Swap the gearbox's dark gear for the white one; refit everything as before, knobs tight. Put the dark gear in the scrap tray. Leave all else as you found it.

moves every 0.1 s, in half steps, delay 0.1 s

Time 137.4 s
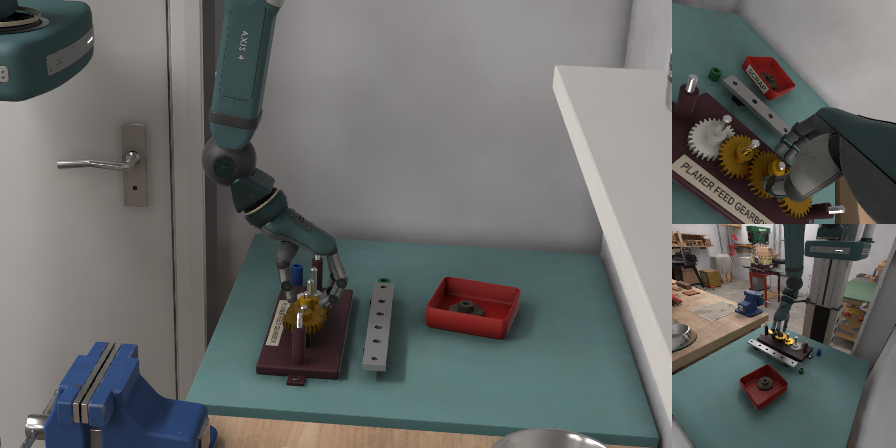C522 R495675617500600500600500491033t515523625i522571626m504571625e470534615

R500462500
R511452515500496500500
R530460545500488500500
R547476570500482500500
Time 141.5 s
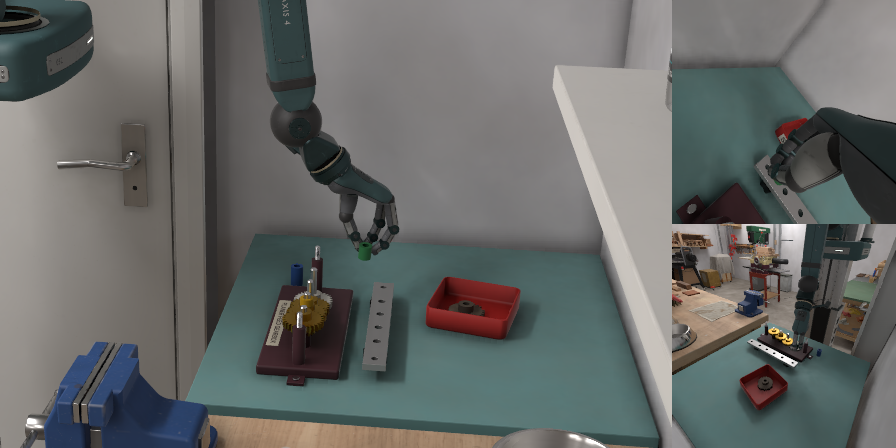C522 R514667649501600500599499517000t516540623i521550624m504557625e468529636

R425500414501518502500
R437502426500518500500t499498502i500499501m500499502
R450500441500514500500
R471500466t500500502m500497502
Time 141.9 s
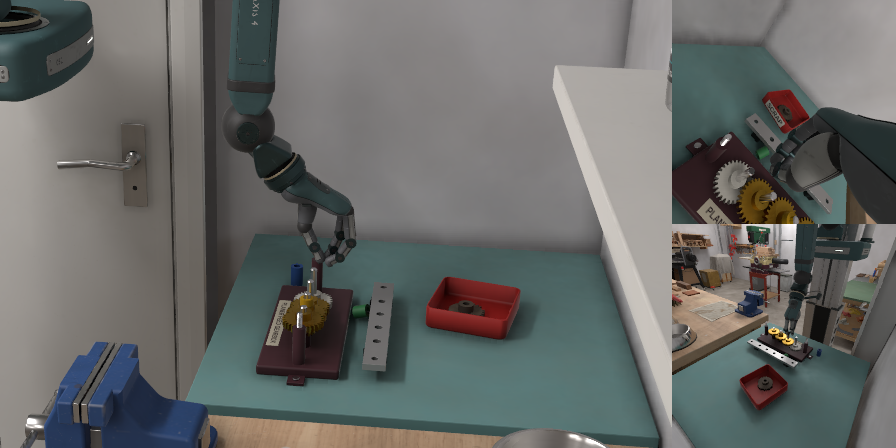C522 R499666632501600500600499505000t515540623i521551625m504554624e468526626

Rt500503500m500497500
Rt500502500m500500499
Rt501507498i499495499m500498499
R499500498t501511496i499492497m500497499
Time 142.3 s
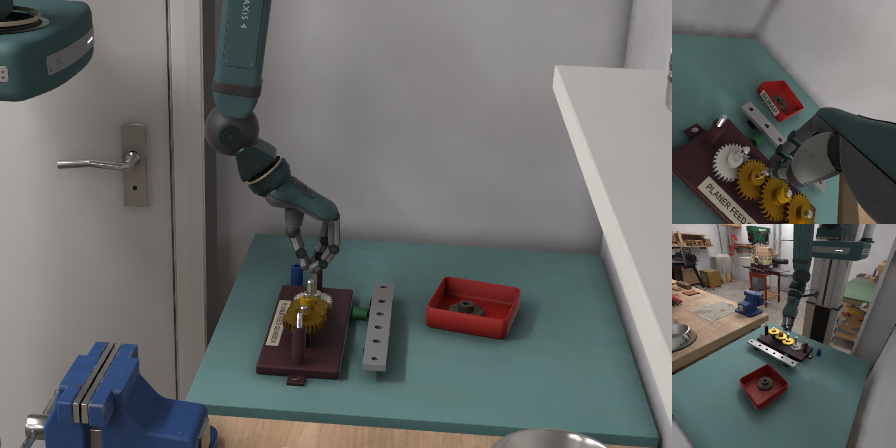C522 R495666628500600500600500502000t515540625i521551625m504551625e468526623

R499500498t501513495i499490496m500496499
R504500500t501508497i499494497m500499499
R524496502500500496500t501497500i500505500m500509501
R543494503501500490500t500478501i501524502m500520502
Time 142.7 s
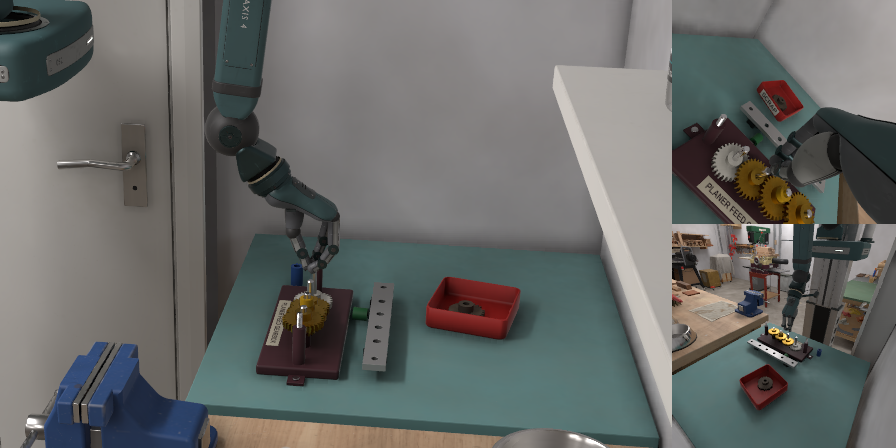C522 R495666628500600500600500502000t514542624i521550625m504550624e468526623

R552492502500500488500t500468501i501533501m500529501
R554492501500500488500t500472500i500527499
R555492503499500487500t501485499i499513498m500515499
R557492502499500487500
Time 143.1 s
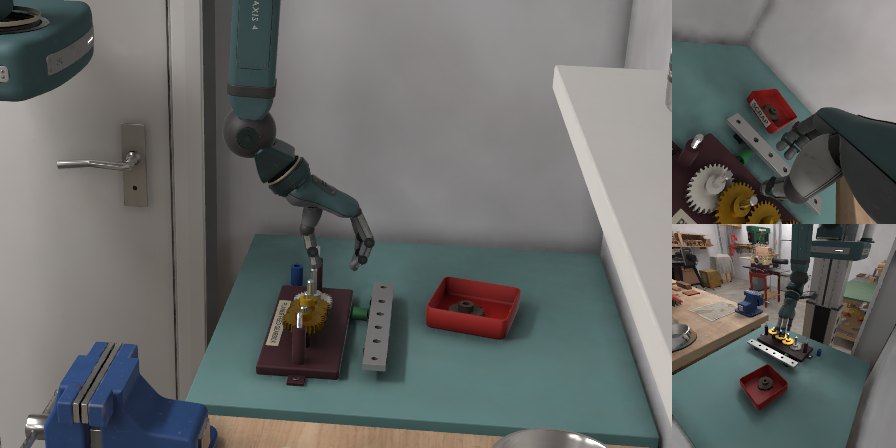C522 R506665628508600500600492502049t515514625i522581626m504577626e468527624

R557492502499500487500m500504500
R552496502500500488500
R545508502501500490500
R535522501499500491500
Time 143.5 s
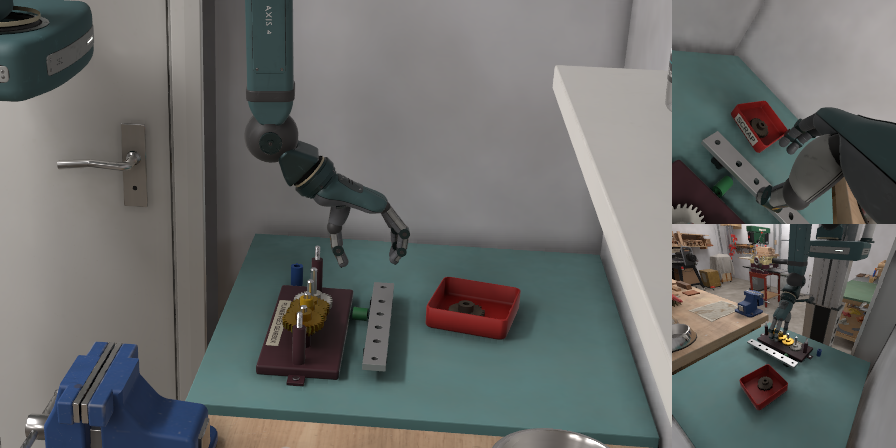C522 R518664629517599500599483502060t515509624i521584625m504584625e469529624

R519534501
R507538500
R501538502
R500532500
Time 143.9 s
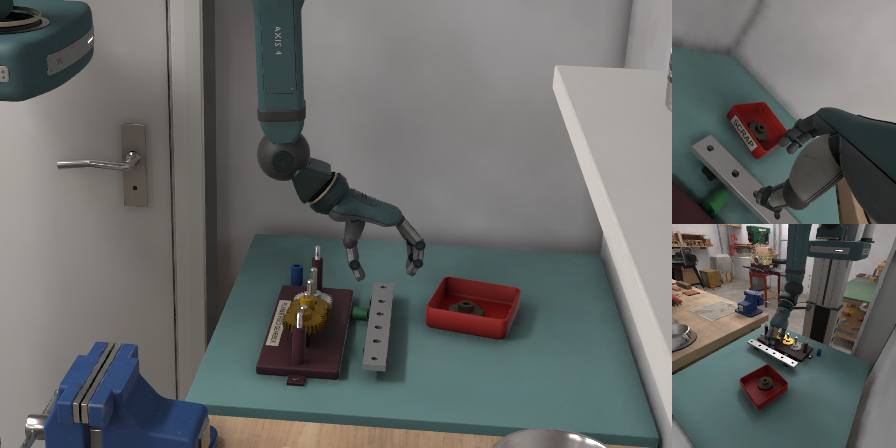C522 R523670629520598500598480502061t515509624i521584625m504584625e471537624

R500520500
hold
hold
R500502500
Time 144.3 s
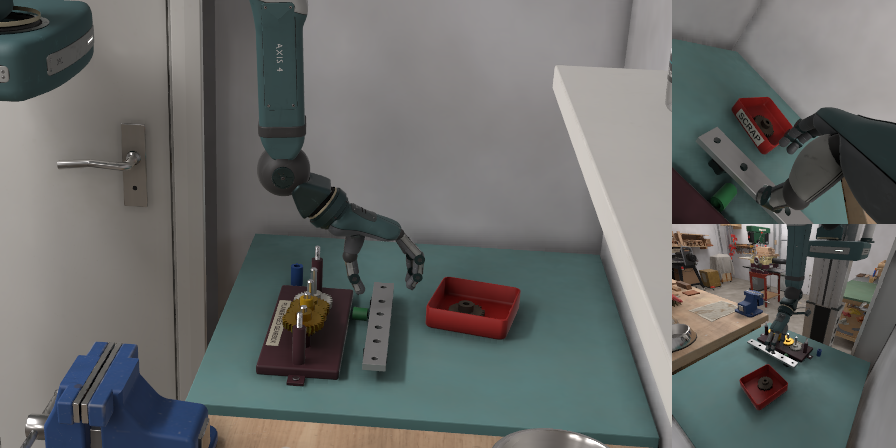C522 R523674629520598500598480502061t515509624i521584625m504584625e472541624

R500518500
R500538500
R500548500
R500548500501500497500
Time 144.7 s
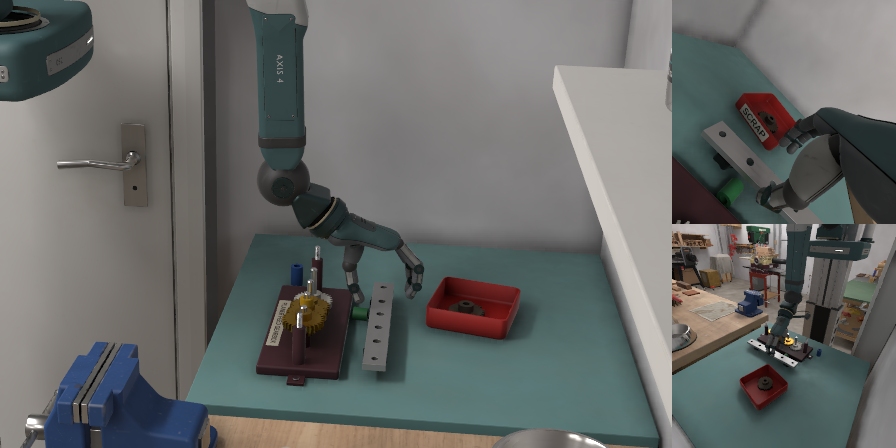C522 R523680629520598500598480502061t515509624i521584625m504584625e472545624

R499538503
R500526507
R504514514500498500500
R504506519500496500500
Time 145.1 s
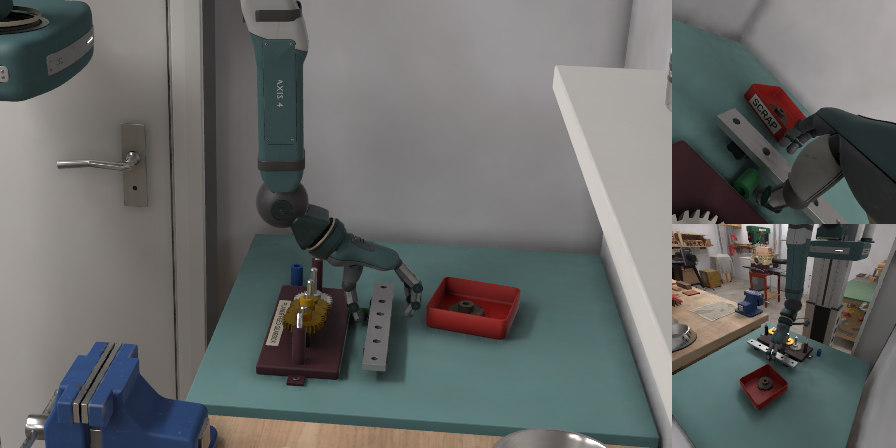C522 R523687630521598501598479502061t515509624i521584625m504584625e473554624

R503500521500496500500
R500498521500496500500
R502498520500496500500
R503500521500496500500
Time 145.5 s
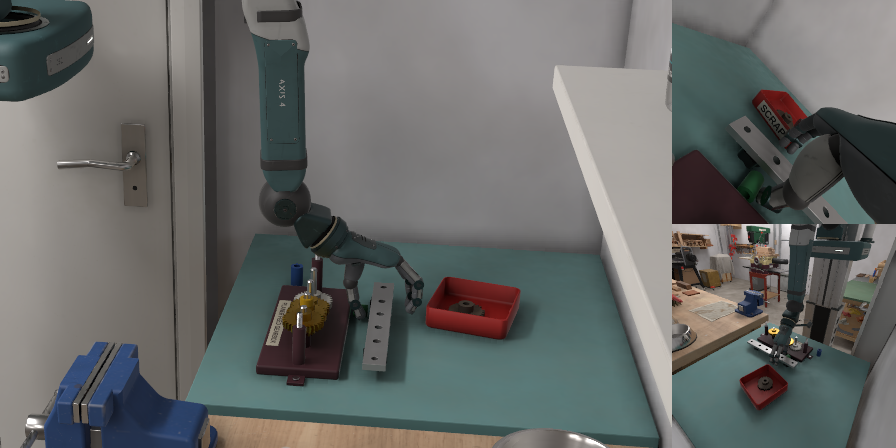C522 R524687634521598502598479505061t515509624i521584625m504584625e473554627

R502500524500494500500
R502500524
R502500524500496500500
R502500524500494500500
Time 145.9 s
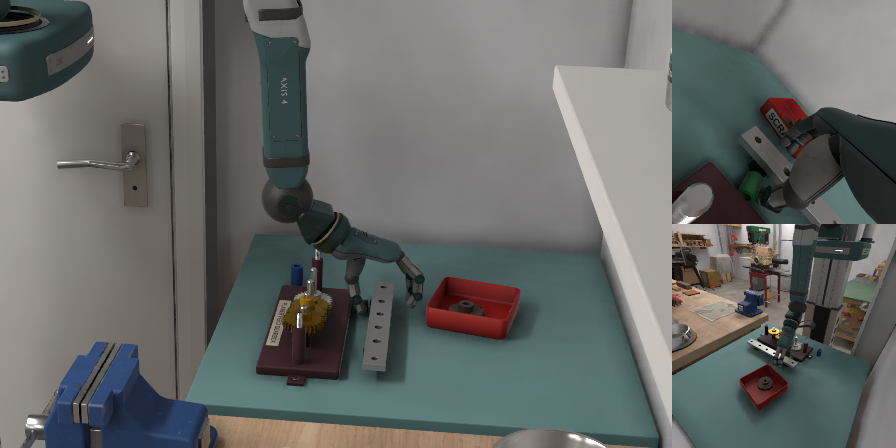C522 R524687639521598502597479509061t515509624i521584625m504584625e472555630

R501500525500494500500
R502500527500494500500
R502500527
R502500527500496500500
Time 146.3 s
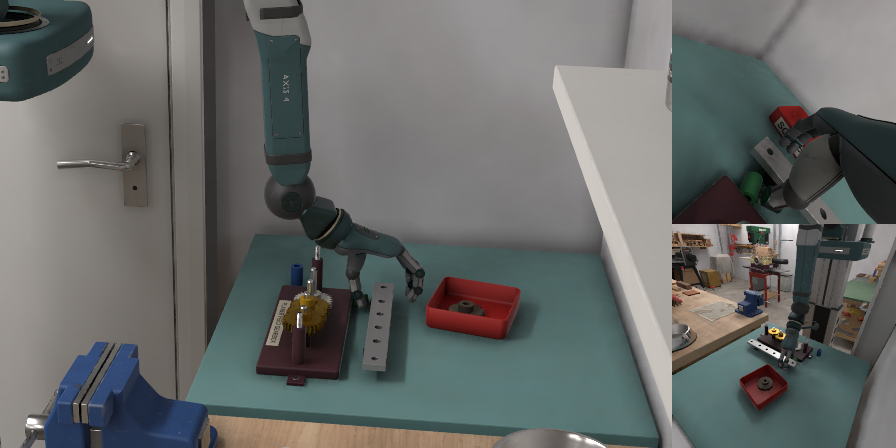C522 R525687644521598503597479513061t515509624i521584625m504584625e472555633

R501500525500494500500
R502500524500494500500
R503498526500494500500
R502498527
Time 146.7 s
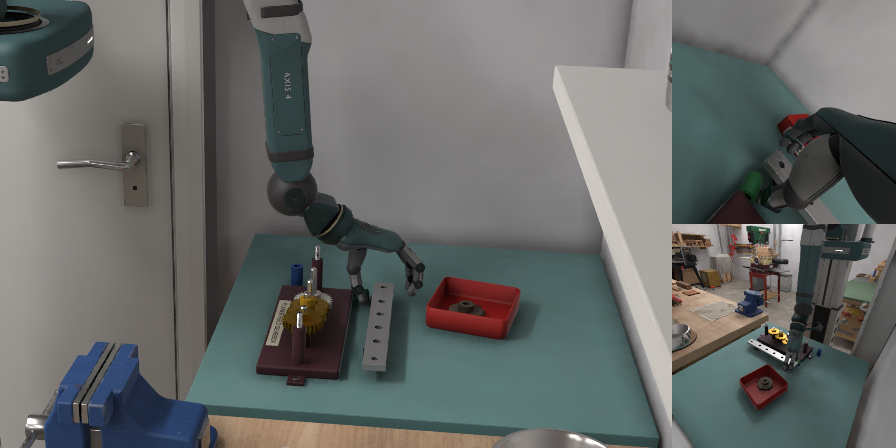C522 R525687649521598503596479516061t515509624i521584625m504584625e472555636

R502500527500496500500
R502500527500496500500
R502500527500494500500
R503500526
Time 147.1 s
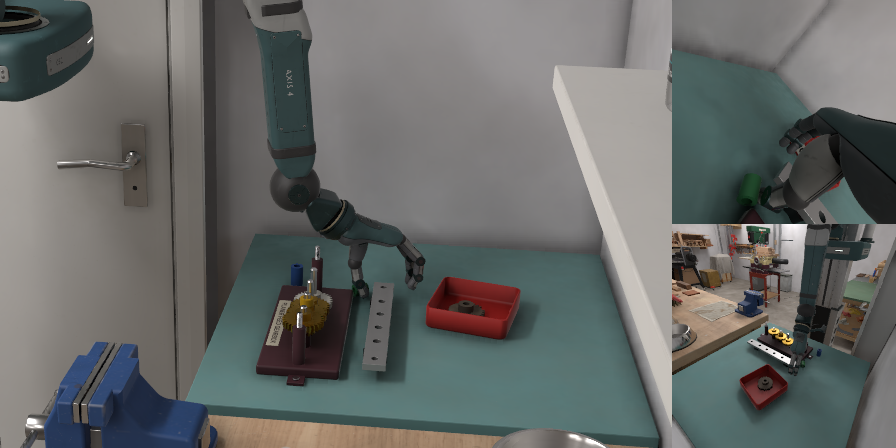C522 R526687655521598504596479520061t515509624i521584625m504584625e471555639

R503500526500496500500
R503500526500496500500
R503500526500494500500
R503500526
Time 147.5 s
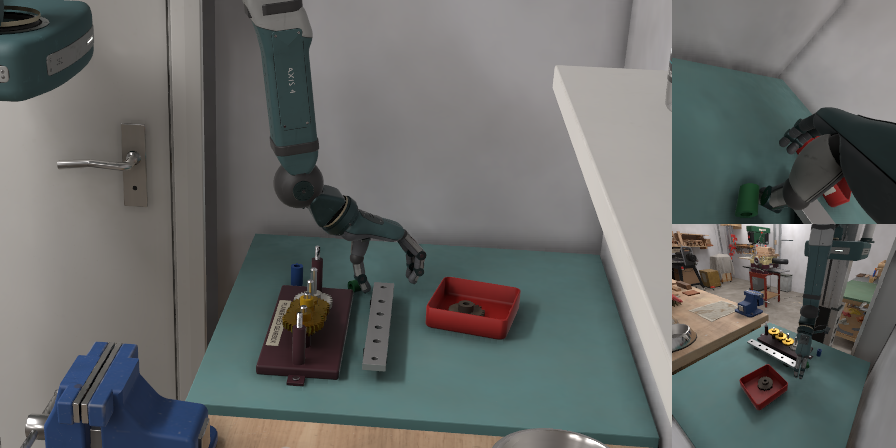C522 R526687660520598505595479523061t515509624i521584625m504584625e470556642

R503500526500496500500
R503500526500496500500
R503500526500496500500
R502498524500496500500
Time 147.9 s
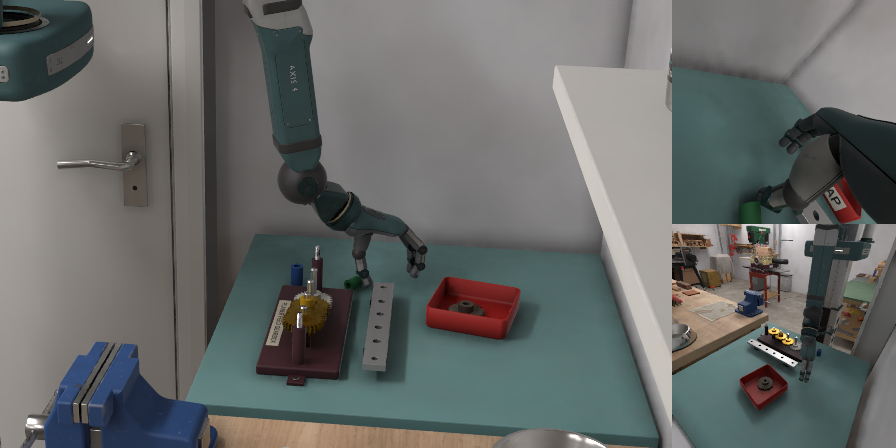C522 R527687666520598506594479526061t515509624i521584625m504584625e470556645

R503498521500496500500
R502500520500496500500
R500502516
R501500513500498500500
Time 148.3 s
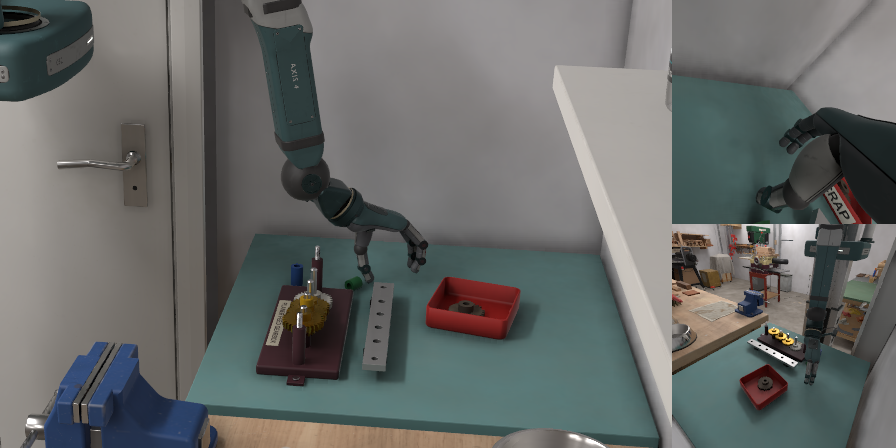C522 R528687670520598506593479529061t515509624i521584625m504584625e469557647

R502498511500498500500
R502498511
hold
hold
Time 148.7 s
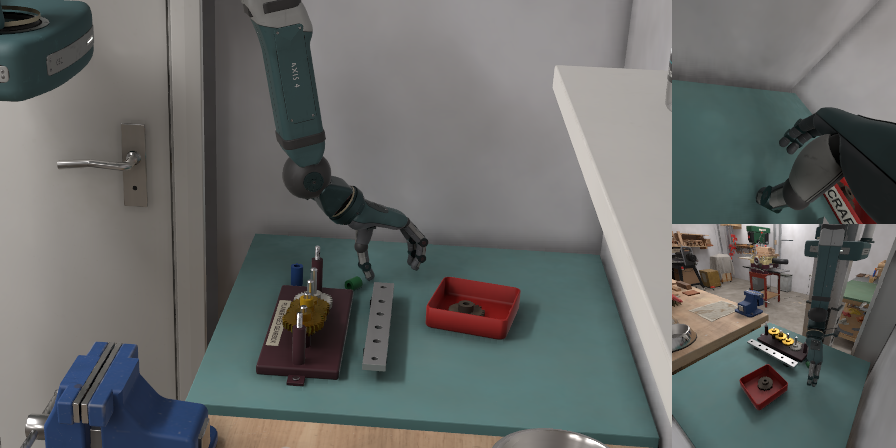C522 R528687672520598507593479530061t515509624i521584625m504584625e469557649

hold
R500476500499498498500t500507500i500495500m500495500
R497456499497496499500
R485460495488490500500i500495500m500495500
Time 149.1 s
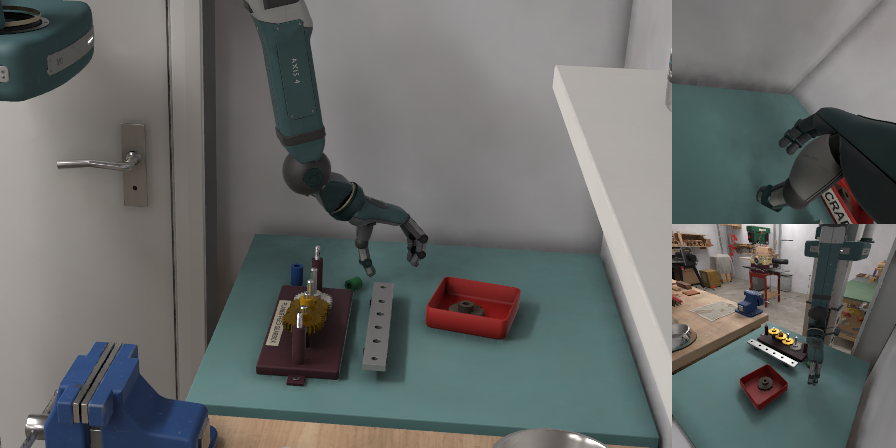C522 R528684672520598506593479531055t516512624i521582625m504582625e469555649

R472478488478480499500t500504500i500495500m500495500
R467492482473476497500t500503500i500495500m500495500
R465498483471474498500t500503500
R465502483471474498500t500503500
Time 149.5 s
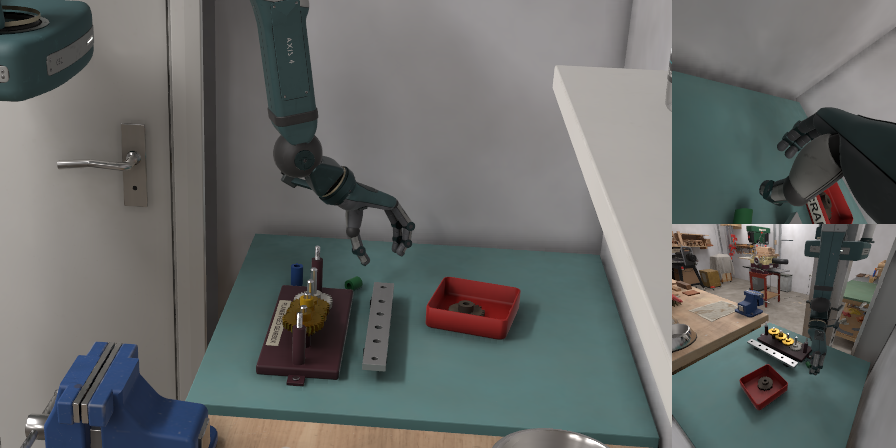C522 R522680669522597494587483546043t516517624i521576625m504576625e468547649

R465502483471472498500
R464502482473472497500t500503500i500497500m500498500
R465502483474474499500t499499500i501500500m500499500
R471508486478478499500t499499500
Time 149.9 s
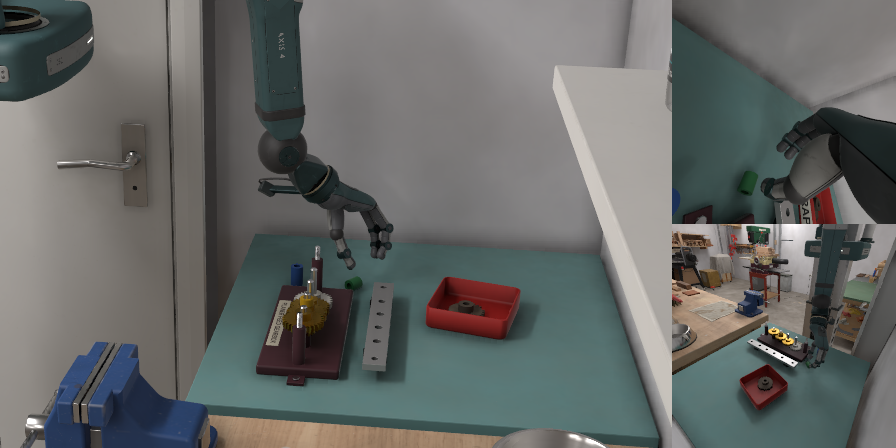C522 R515680665526594479575493565039t516520624i521573625m504574625e468544649

R480512489484484500500i500501500m500501500
R489510493491492501500
R498502497497498499500
hold
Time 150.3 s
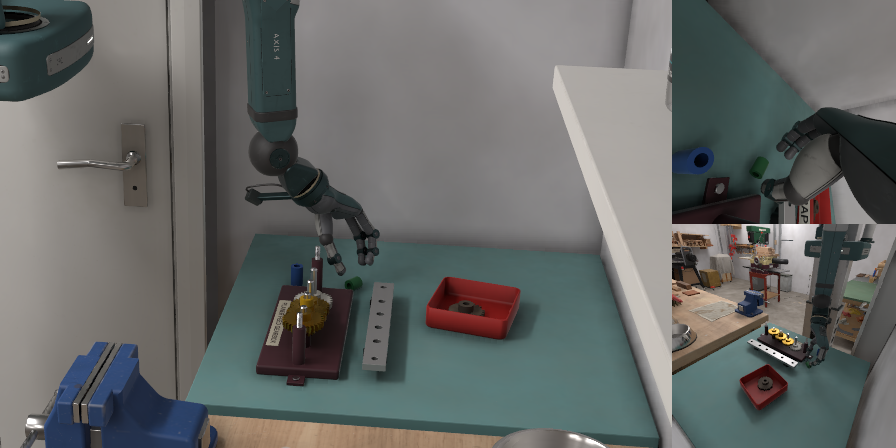C522 R511682663529592473568500573041t515519624i521575625m504574625e468544650

hold
R500516500t500505500i500495500m500495500
R500532500500500500500
R498538501i500495500m500495500
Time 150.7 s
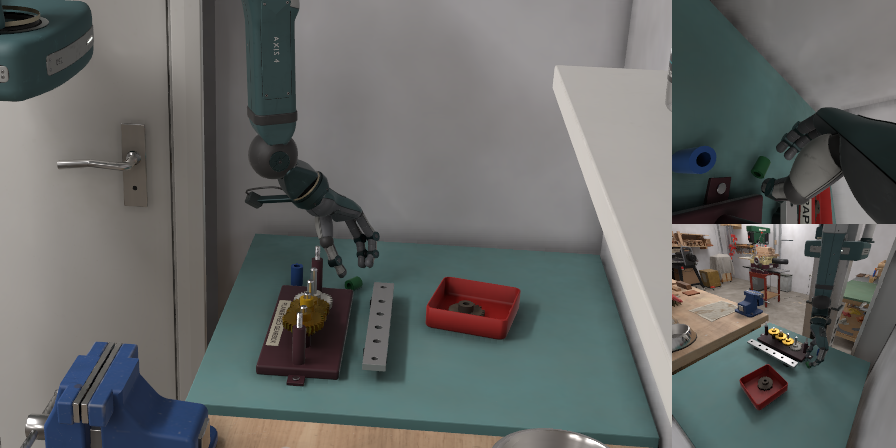C522 R512684663529592473568500573036t515521624i521572625m504572626e468546650

R498532501t500504500i500495500m500495500
R498520501i500495500m500495500
R500506500t500504500i500495500m500495500
Rt500504500i500495500m500494500
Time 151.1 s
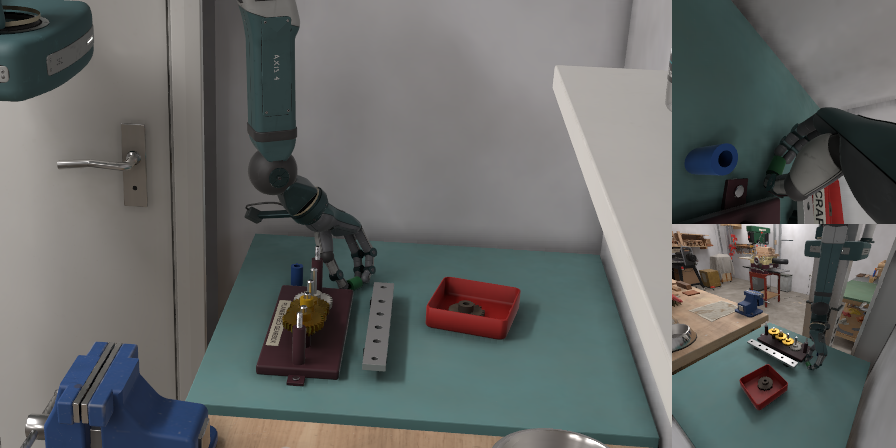C522 R512689663530592473568499573025t515526624i521566625m504565626e468552650

Rt500504500i500495500m500494500
Rt500504500i500495500m500494500
Rt500501500i500499500m500499500
Rt500505499i500497499m500499499
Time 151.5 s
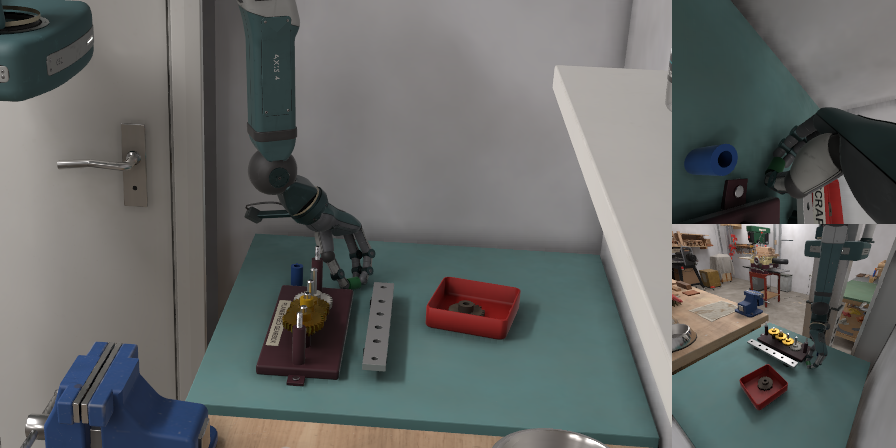C522 R512689663530592473568499573018t515528625i521562626m504560626e468552650

Rt501509497i500495498m500498498
Rt500507498i500496498
R500498500t500508498i500495498m500496498
R504486502499498498500i500495499m500496499
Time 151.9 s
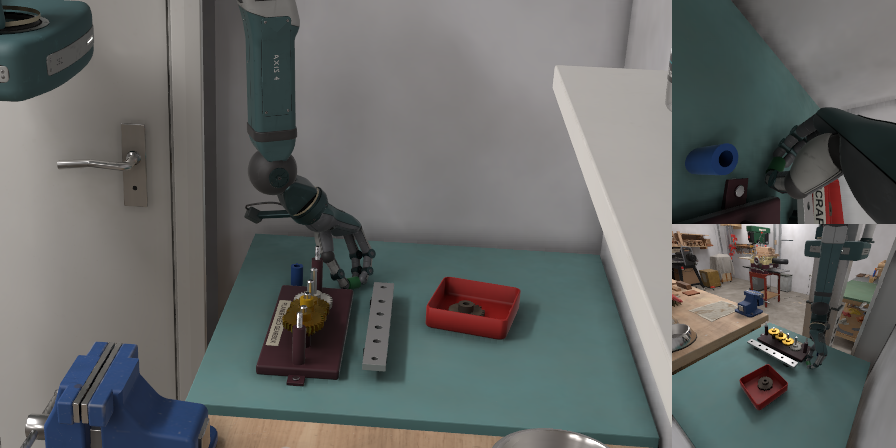C522 R511689663529592473568500573017t515529624i521561625m504560625e468552650

R510472506498496497500
R522478515494490494500
R533492525491486489500
R540502530490482487500
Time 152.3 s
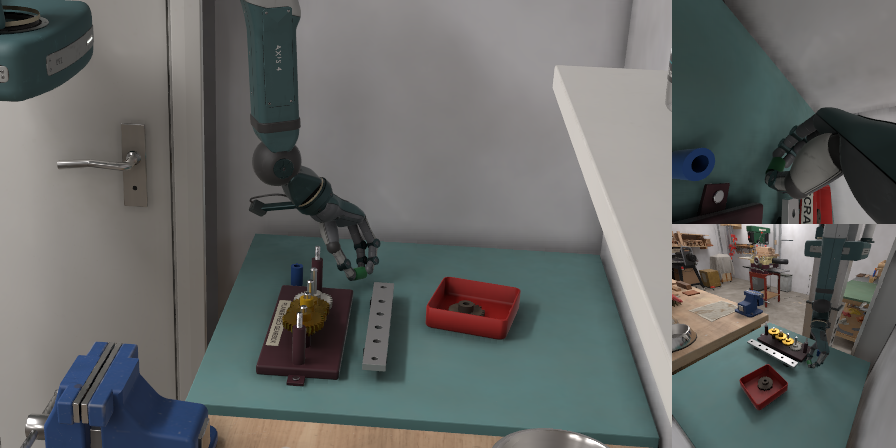C522 R515685665534590472565500576016t515529624i521561625m504560626e468549651

R541502532489482485500
R540502530489482485500
R540502530491484484500
R536508526493486488500
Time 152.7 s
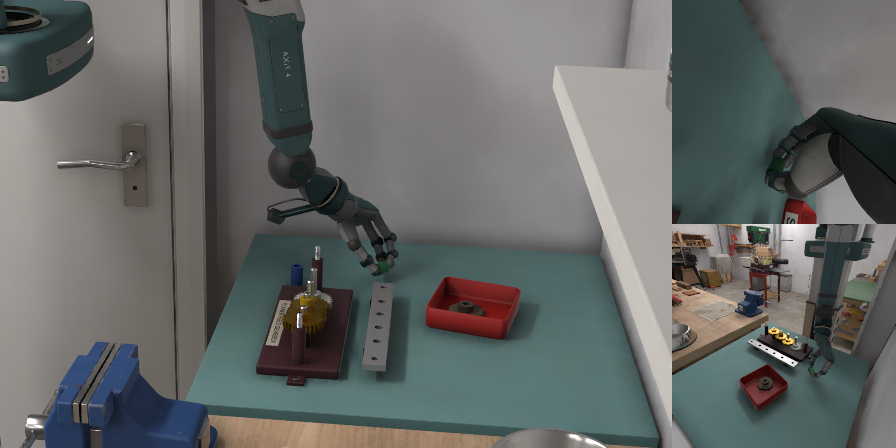C522 R524685671547583470554499584016t515529624i521561625m504560626e467553653

R528514521494490490500
R515516514496494493500
R504516507
R498510501
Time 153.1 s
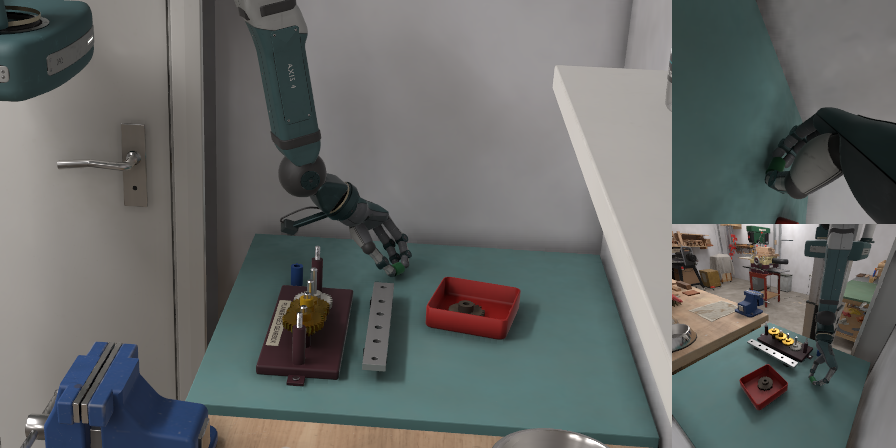C522 R529688675554579471549499587016t515529624i521561625m504560626e466559654

R500504500500500500500
hold
hold
Rt500506499i500496499m500497499
Rt500502500i500499500m500499500
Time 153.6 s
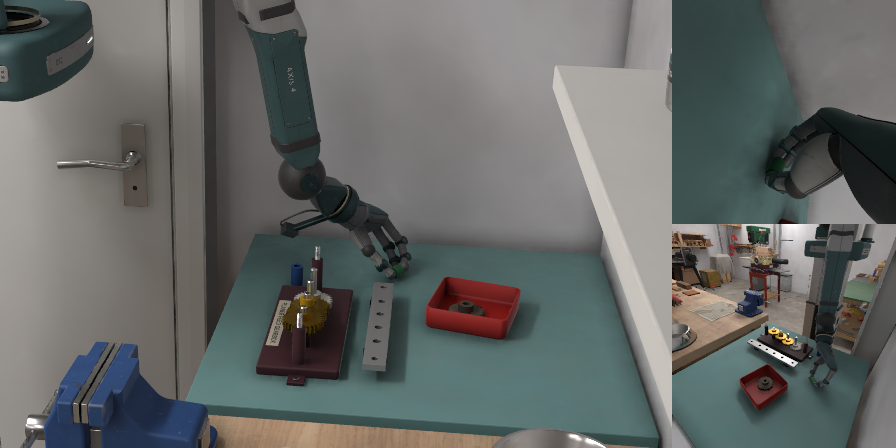C522 R529689675554579471549499587016t515529624i521560625m504560626e466561654

Rt500499500i500501500m500501500
Rt500497500i500504500m500504500
Rt500496500i500506500m500506500
Rt500489500i500515500m500513500
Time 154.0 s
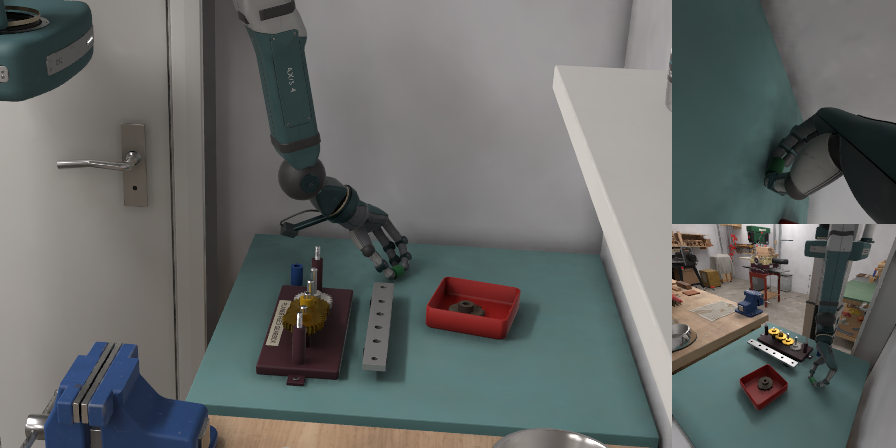C522 R529689675554579471549499587021t515526624i521562625m504563626e466561654

Rt500493500i500516500
Rt500497500i500514500
hold
hold
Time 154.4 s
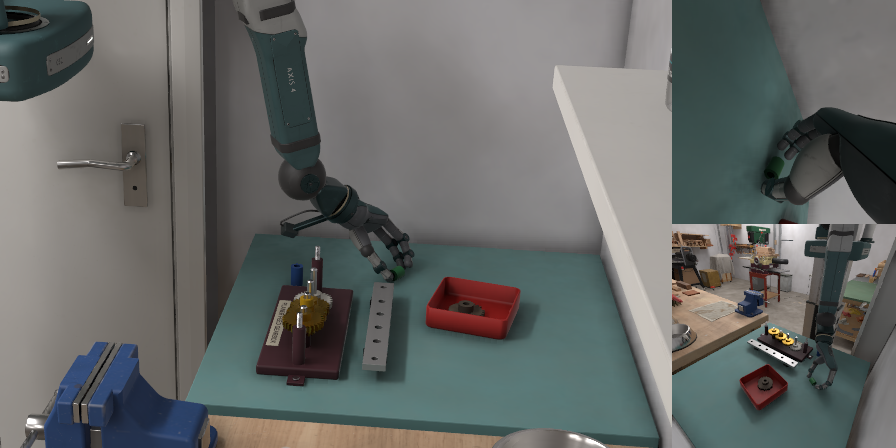C522 R529689675554579471549499587043t515519625i521579625m504574626e466561654

Ri500501500
Ri500499500
Ri500496500
Ri500494500
R499496498i500494500
R499480498i500496500
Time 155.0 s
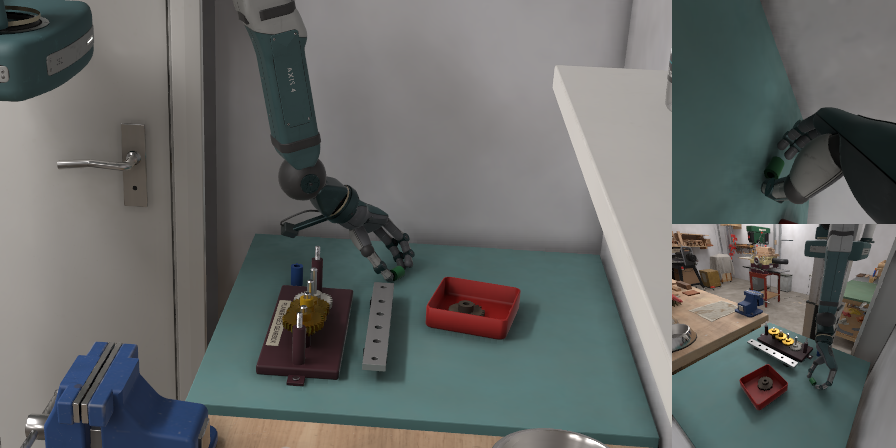C522 R529689675554579471549499587041t515519625i521577625m504574626e466561654

R500464500
R500462500506506503500i500501500
R502472499513514506500i500501500
R503484498521520509500
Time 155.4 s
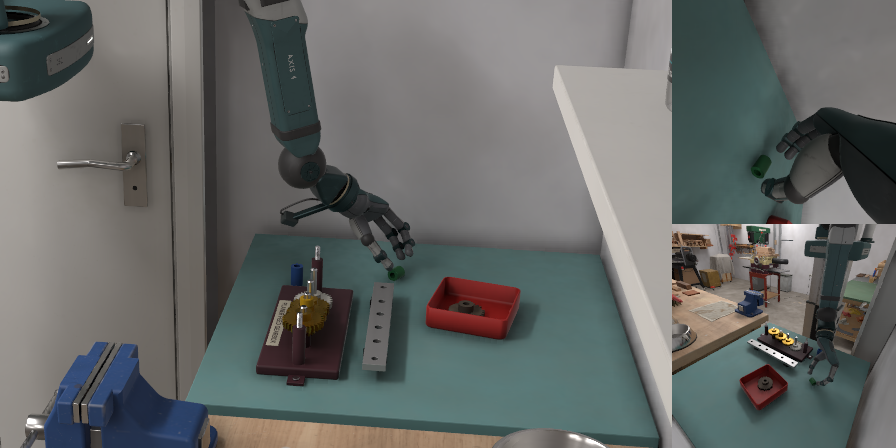C522 R529683675553580471550498587040t515519625i521573625m504574626e467555654

R502492496525524511500
R502496496527526510500
R503496498527526510500
R503498498527526510500
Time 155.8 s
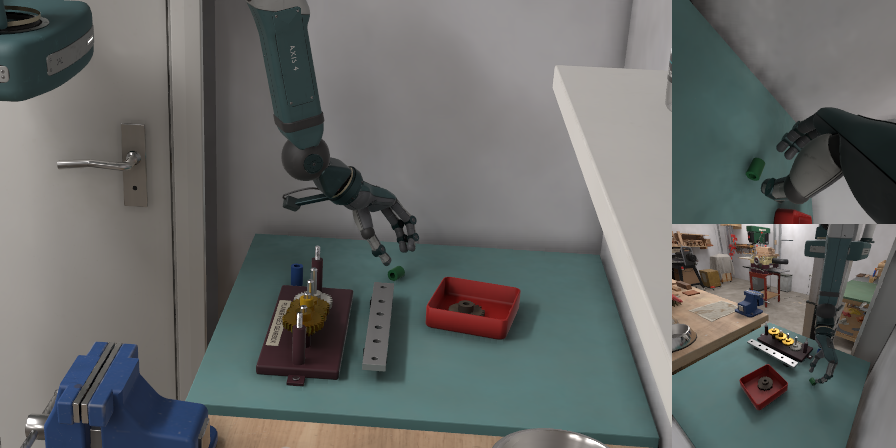C522 R529681675542588478564489576040t515519625i521574625m504574626e467552653

R504496495527526510500
R502498496527526510500
R502498496527526510500
R502498496527526510500
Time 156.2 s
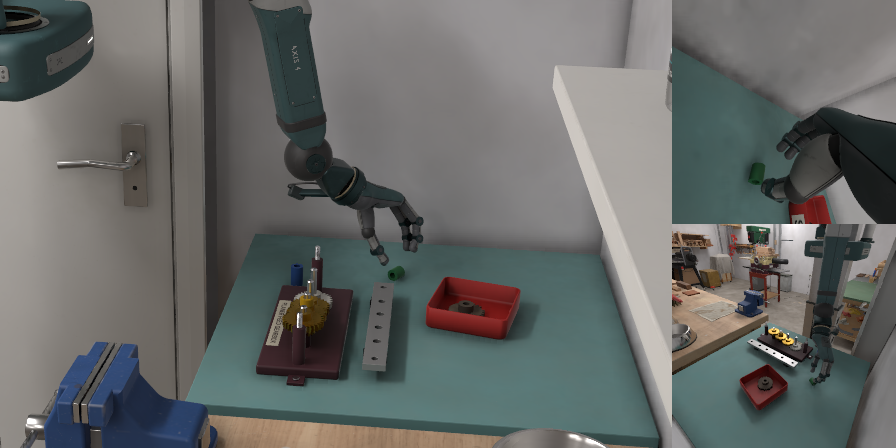C522 R530681675532594488578481559040t515519625i521574625m504574626e468552652

R502498496528526509500
R501498495528526509500
R501498495527526510500
R501498495527526510500
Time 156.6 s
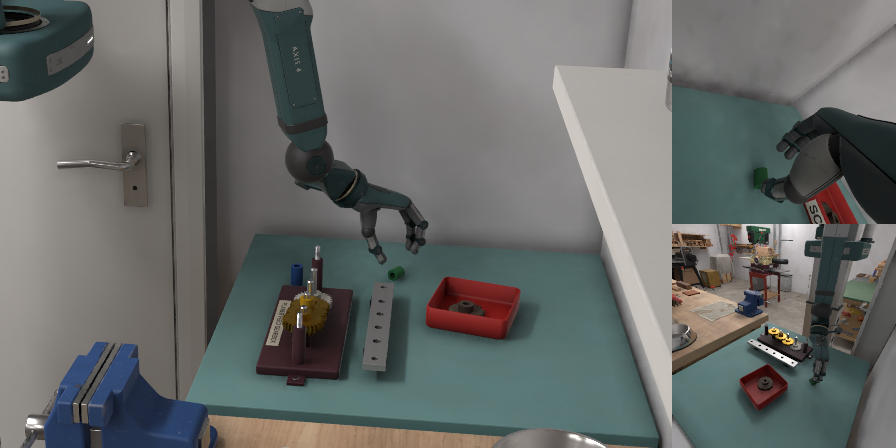C522 R530681675524597502589477539040t515519625i521574625m504574626e468552650

R501500495528526509500
R501500495527526507500
R501500495526526508500
R500500496527526510500
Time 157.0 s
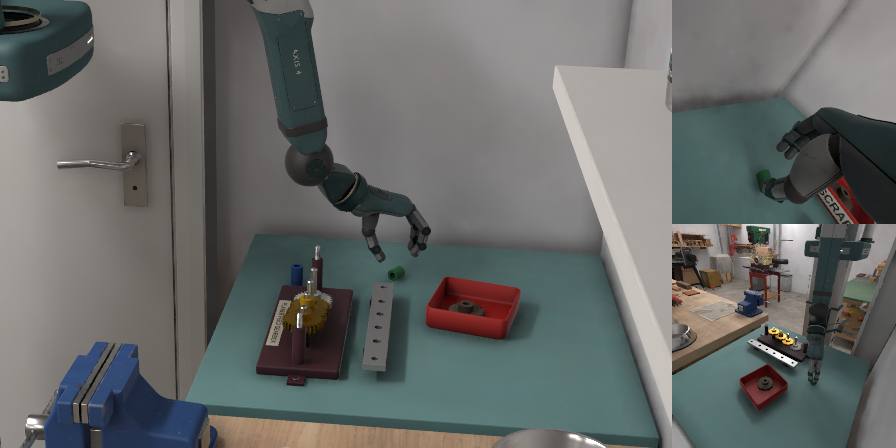C522 R530680674520596518596477516040t515519625i521574625m504574626e469552649

R500500496528526509500
R499500494527526507500
R499500494526526508500
R500500493527526510500
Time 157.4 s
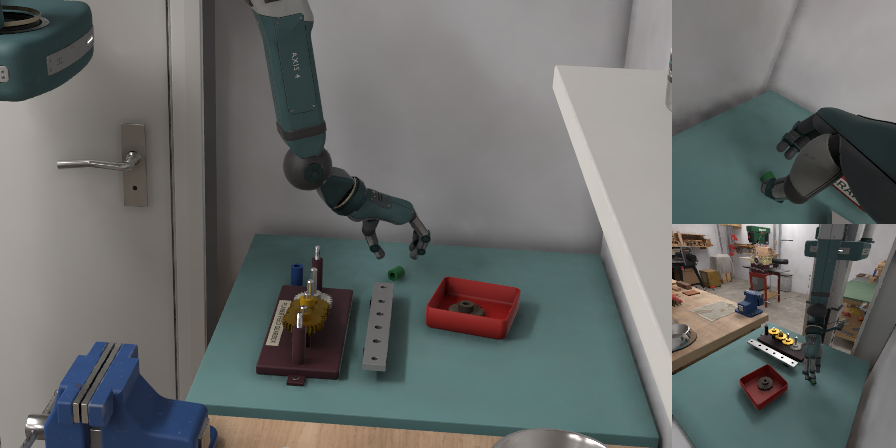C522 R530680674518592534598483494040t515519625i521574625m504574626e469553648

R500502496527526510500
R500502496523522508500
R500500496518516503500
R499500498510508501500
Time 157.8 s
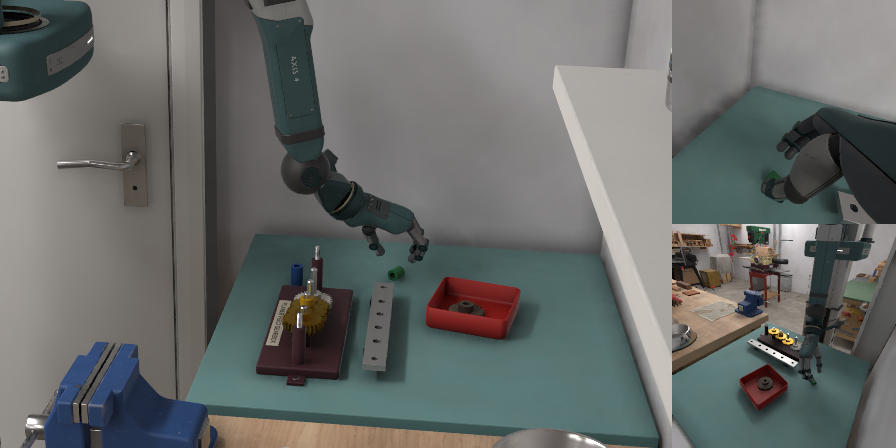C522 R530680674519586547596493474040t515519625i521574625m504574626e469554647

hold
hold
hold
R500518496504504502500
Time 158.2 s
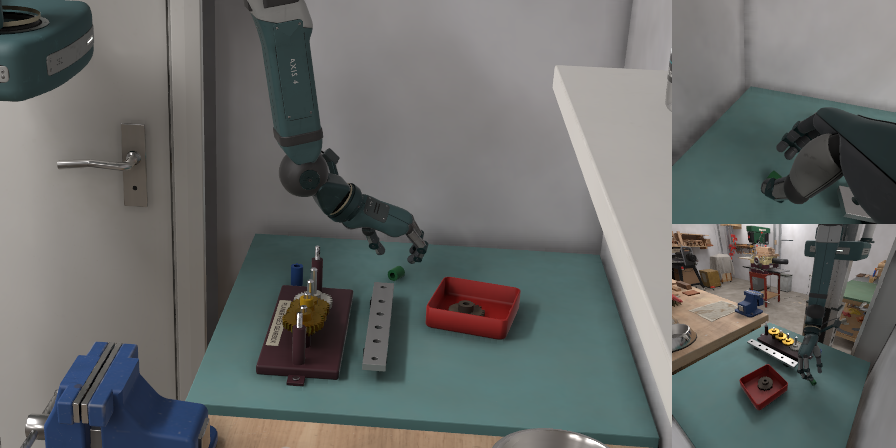C522 R530680674521584550595494470040t515519625i521574625m504574626e469554647

R500538493505506504500
R501542495504504502500
R502532496
R501516497
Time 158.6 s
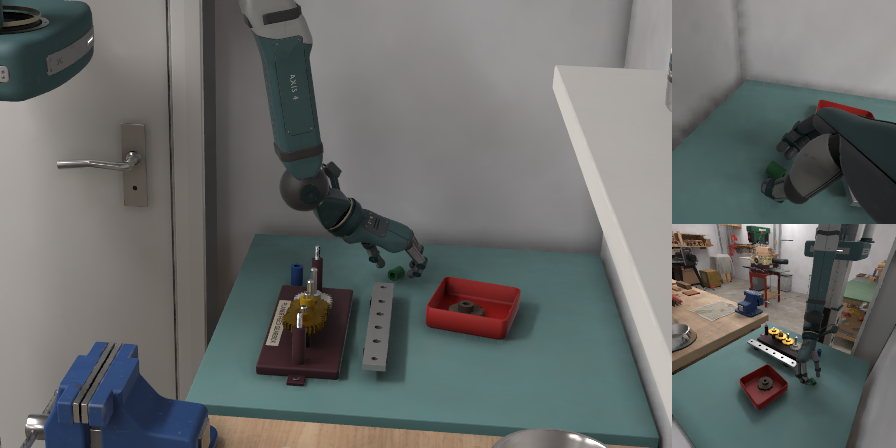C522 R530687673521583552594497467040t515519625i521574625m504574626e469560646

R499504498500500500500
hold
hold
Rt500506500i500496500m500494499
hold
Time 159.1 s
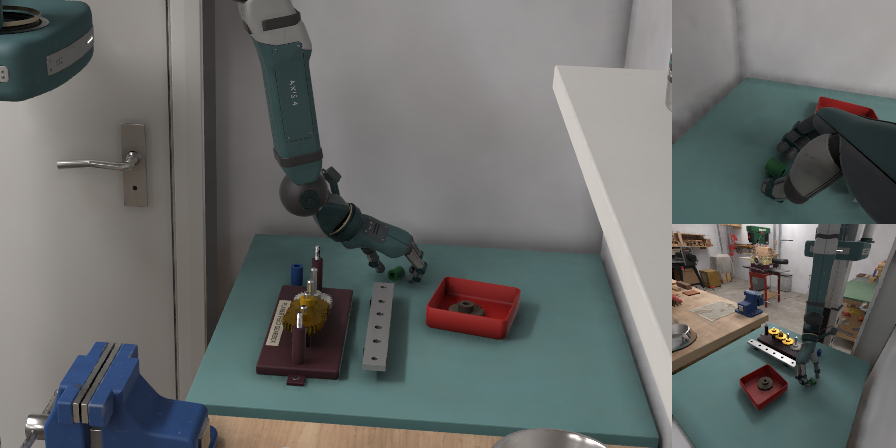C522 R530688673521583552594497467040t515520625i521574625m504574626e469562646

Rt500505500i500496500m500494500
Rt500505500i500496500m500495500
Rt500505500i500496500m500495500
Rt500505500i500496500m500495500
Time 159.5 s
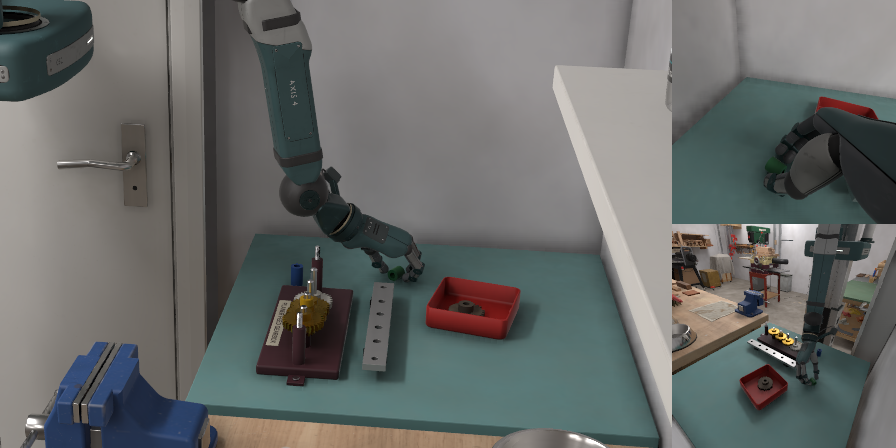C522 R530688673521583552594497467025t515527625i521568625m504566625e469562646

Rt500505500i500496500m500495500
Rt500505500i500496500m500495500
Rt500505500i500496500m500495500
Rt500500499i500495500m500500499
